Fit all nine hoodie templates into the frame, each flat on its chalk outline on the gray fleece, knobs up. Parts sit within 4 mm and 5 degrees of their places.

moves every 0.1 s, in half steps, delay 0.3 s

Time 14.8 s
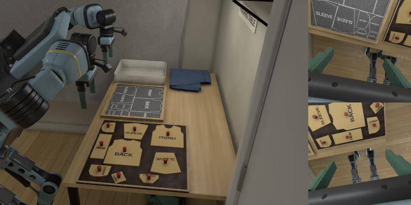C530 R440632473501600500494500400110e416596402 L443635577501600500495500400110e380594620

hold
B502498500
B507492500
B514483500
B521476500
B526471500
B527469500
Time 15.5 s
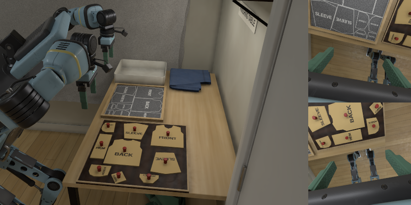C530 R442632470501600500494500400110e418596398 L446635574501600500495500400110e382594616

B526469501
B524473501
B519478500
B513486500
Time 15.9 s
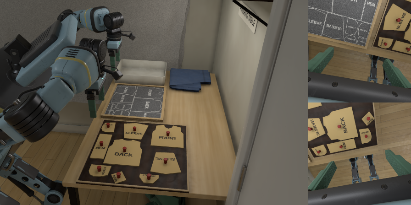C530 R453632456501600500494500400110e429596385 L457635560501600500495500400110e393594603

B506494500
hold
hold
hold
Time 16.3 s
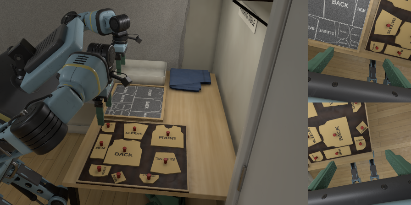C530 R459632448500600500494500400110e435596378 L463635552500600500495500400110e398594596

hold
hold
hold
hold
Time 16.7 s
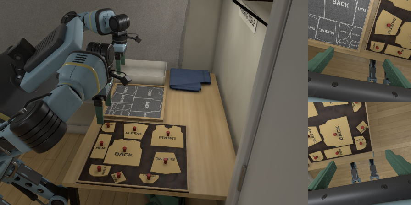C530 R458632449501600500494500400110e434596378 L462635553501600500495500400110e398594596

hold
L501498504500498500500
L501498509499496498500
L500496519497492495500
L500494526497488495500
L500492533494484494500
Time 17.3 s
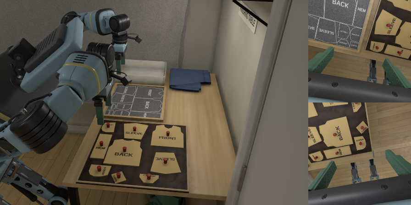C530 R458632449501600500494500400110e435596378 L462635554501600500496500400110e398594596

L501490538493482493500
L499492546492480491500
L500494550490478492500e470532524
L500496555489474490500e470536524
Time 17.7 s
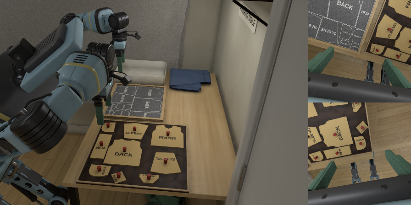C530 R458632449501600500494500400110e435596378 L462633560505600496505496400110e394599600

L500498558487472492500e472544526
L499504560485472491500e475554528
L499510560483470492500e477562527
L501516557481470493500e485568524
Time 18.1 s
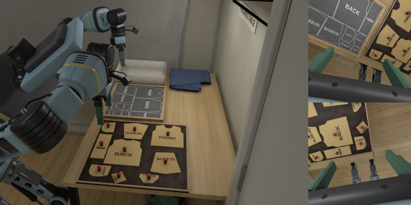C530 R458632449501600500494500400110e435596378 L462632571513599490522487403110e388607606

L505522552480470494500e494572520
L508528545478472495500e499576517
L514534536476474496500e510580512
L522538526476476499500
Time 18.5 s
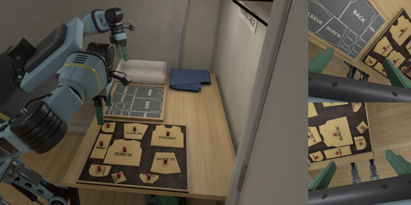C530 R458632449501600500494500400110e435596378 L462634584522596481542473413110e384622611

L530540516477478501500e530580502
L535540503477480501500e542576494
L543536489476484504500e553572487
L550534474477488505500e565566479
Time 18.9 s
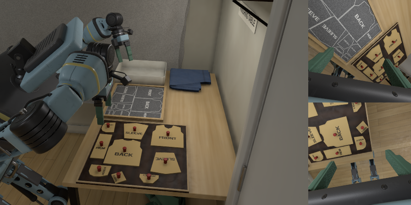C530 R458632449501600500494500400110e435596378 L466641591529590468557457430110e388639613

L559526459480490506500e572556472
L564520444483494507500e580546465
L566510433484496505500e584538457
L567506420490500507500e589528449
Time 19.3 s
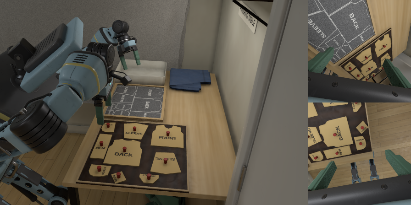C530 R458632449501600500494500400110e434596378 L474648589531585458564448444110e397651610

L571504408496504508500e591514442
L570504395501508509500
L566510385507512507500
L559520385514516507500
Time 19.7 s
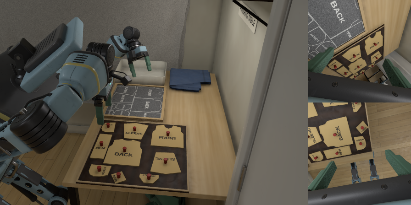C530 R458632449501600500494500400110e435596378 L490652573527581449569446451110e421659598

L550532393520520508500e569484431
L540538404523522506500e556480439
L531542415525522505500e546484443
L524544424527520504500e540486445
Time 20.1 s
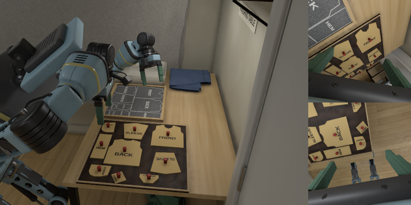C530 R458632449501600500494500400110e434596378 L503655549516586452567455441110e439657583

L519542435525520502500e534486449
L516540444525520502500e529486453
L514536452524518501500e524490456
L510530457523516502500e520490458
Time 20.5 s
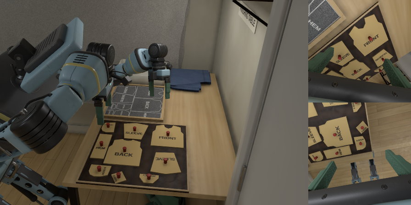C530 R458632449501600500494500400110e434596378 L510664531505595468558471424110e448653571

L507524464520514501500e517486465
L507522471519512500500e514488470
L506518477516510499500e511490473
L504514481513510498500e508492480
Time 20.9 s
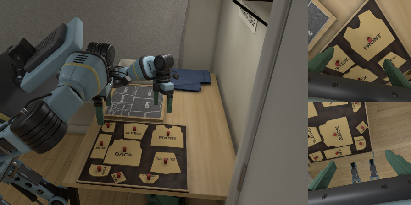C530 R458632449501600500494500400110e435596378 L513672521500599485547487413110e453651562

L505510485512508500500
L503506491509506499500
L501504494
L501502497502502499500
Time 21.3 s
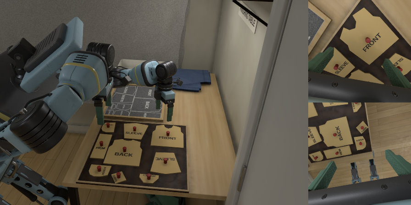C530 R458632449501600500494500400110e435596378 L514676516500600496540497408110e455649557

hold
hold
hold
R498500494 L501504497500500500460
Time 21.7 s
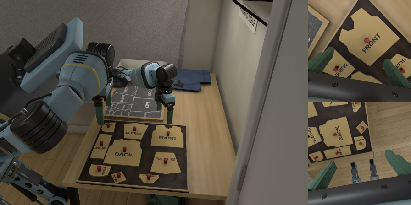C530 R458632449501600500494500400110e435596378 L514676515500600500538500408110e455649556

R495500482 L503508498500498500460e501492502
R488500456 L507520496501498502460e499488503
R479500428 L511530495500498500460e501490502
R471500402 L516544492500500500460e499498498
R466500383 L518552491500498500470
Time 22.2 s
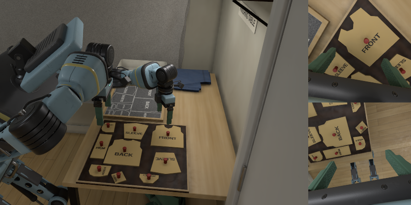C530 R458632446501600500494500400110e433597374 L515678515500600500539500408088e455647556

R464500375 L516550492
R463500374e429534403 L514542493
R463498374e423536412 L509526496
R463498378e422540422 L503514498
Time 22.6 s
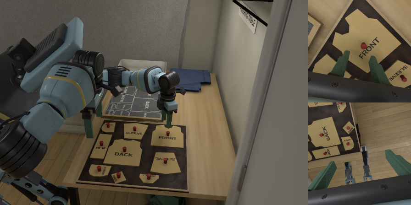C530 R451632424501600500494500400110e423603353 L518687513500600500540500408036e456649554

R468500392e429540436
R473500412e442532455
R483500444
R491500472
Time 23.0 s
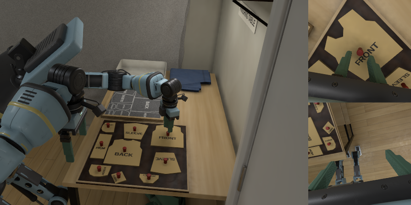C530 R444632398501600501494501400110e406611336 L520692512500600500540500408036e456650552

R499500491
hold
hold
hold
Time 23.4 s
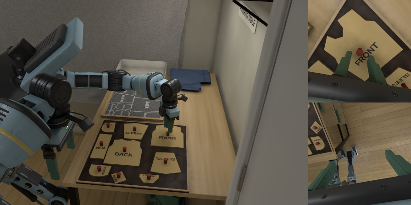C530 R441632388501600500494500400110e401614332 L520692512500600500540500408036e456650552

L502512499
L503524501497500499500
L503530501
L501528502
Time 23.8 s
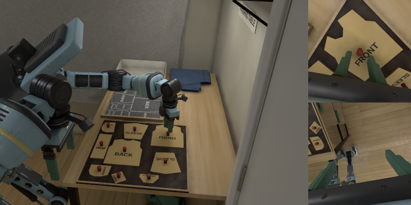C530 R441632388501600500494500400110e401614332 L520692512500600500540500408036e456650552

L499522498
L500514500500500500464
hold
L500502500
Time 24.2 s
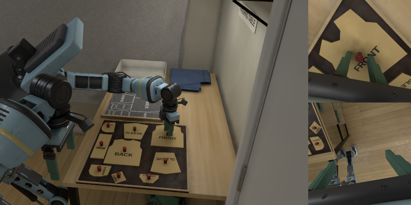C530 R441632388501600500494500400110e401614332 L520699513500600499540499408036e455654553

hold
hold
hold
hold
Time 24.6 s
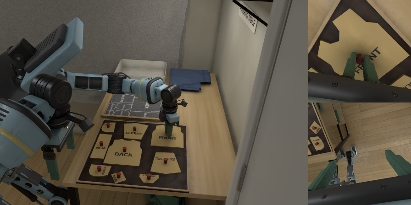C530 R441632388501600500494500400110e401614332 L520700513500600499540499408016e455654553

L500496500
L500488500
L499470506500502500500
L497454514500506500500
L491446537500516500500
L483450566501526502500
L479464595501538502500e473482572
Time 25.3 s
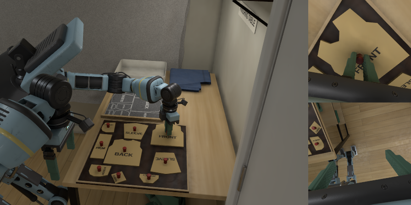C530 R441632388501600500494500400110e401614332 L520696513500600499539499408016e455652554

L475480612501546502500e462486585
L472494621500550500500e456492589
L471498624498552501500
L471500624499552503500
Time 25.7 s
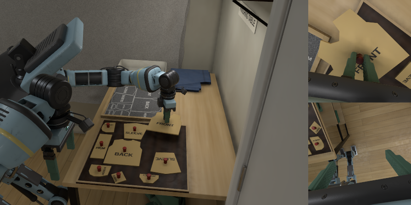C530 R441632388501600500494500400110e401614332 L516686529500600500517500401016e450648568

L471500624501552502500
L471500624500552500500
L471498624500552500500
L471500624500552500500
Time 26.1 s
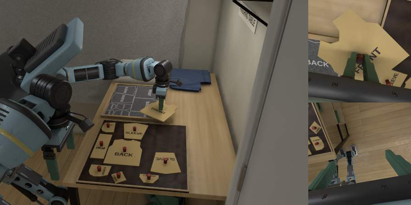C530 R441632388501600500494500400110e401614332 L510686556499600499478499402016e439648584

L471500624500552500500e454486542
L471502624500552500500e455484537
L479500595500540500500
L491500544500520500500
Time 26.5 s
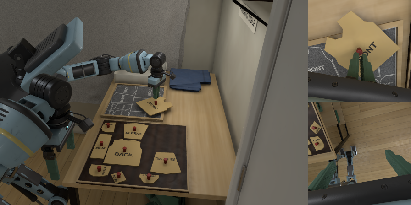C530 R441632388501600500494500400110e401614332 L503686583500600500443500418000e428646595

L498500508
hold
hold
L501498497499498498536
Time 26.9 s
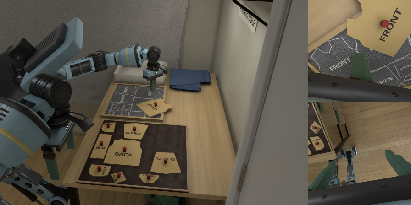C530 R441632388501600500494500400110e401614332 L500686598500600499426499433000e424645598

L502494489499494498500
L506490472499486498500
L511488455501478497500
L514492438501470497500
